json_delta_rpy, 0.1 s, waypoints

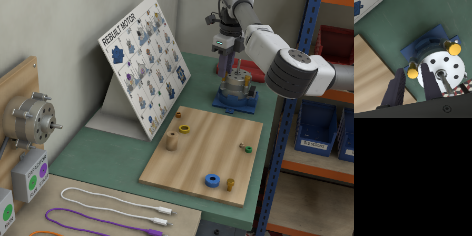R 677 -113 113, 0 0 -100, -44 -90 0, 27. Camera 635 1193 737, 11 -84 -53, -98 -18 8

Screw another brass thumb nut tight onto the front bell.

{"arm": {"position": {"x": 0.0, "y": 0.2, "z": 0.5}, "rotation": {"roll": 0.0, "pitch": 0.0, "yaw": 31.1}, "grip": 0.22}}
